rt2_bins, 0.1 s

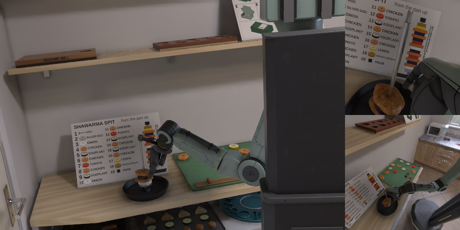R 367 536 973, -3 36 -93, 100 9 0, 44, tips 19 13 145, 20 99 146, 8 53 89, -13 48 79. Base. Camera -1034 226 1617, 95 13 -28, 11 -99 -9

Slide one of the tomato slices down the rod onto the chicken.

0 138 114 128 128 128 126 171 128 130 128 128 127 128 128 128 128 128 128 128 128 128 128
